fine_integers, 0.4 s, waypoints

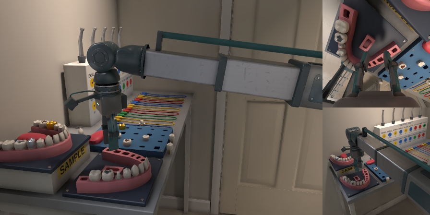R 804 56 942, 0 0 -100, 63 -77 -1, 35. Base. Camera 538 674 1241, 19 -94 -30, -98 -20 -1
80390,5593,94177,-29532,-10563,21,3544,0,0,0

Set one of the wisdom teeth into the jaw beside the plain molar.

84140,-7932,94177,-24161,-20123,-46,3544,-66,-1,0
